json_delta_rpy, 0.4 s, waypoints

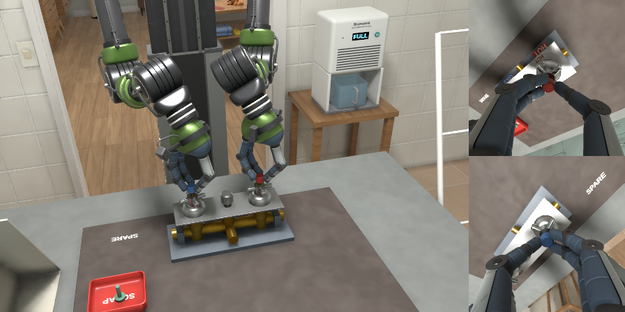R 577 -75 170, -5 -5 -100, -71 -70 7, 9, tips 0 -15 144, 12 11 146, -12 10 146. L 576 74 169, -5 -5 -100, 71 70 -7, 9, tips 0 18 144, 12 -6 145, -12 -10 145. Base. Camera 1346 -131 693, -84 17 -51, 22 98 -4

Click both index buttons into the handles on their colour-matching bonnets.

{"right": {"position": {"x": -0.9, "y": -0.2, "z": -8.5}, "grip": 0.00, "thumb": {"thumb_x": 0.0, "thumb_y": 12.4, "thumb_z": -4.4}, "index": {"index_x": 0.0, "index_y": -10.1, "index_z": -4.3}, "middle": {"middle_x": 0.0, "middle_y": -10.2, "middle_z": -4.5}}, "left": {"position": {"x": -2.5, "y": -0.5, "z": -6.7}, "grip": 0.00, "thumb": {"thumb_x": 0.0, "thumb_y": -9.4, "thumb_z": -3.7}, "index": {"index_x": 0.0, "index_y": 6.8, "index_z": -3.4}, "middle": {"middle_x": 0.0, "middle_y": 9.2, "middle_z": -3.7}}}
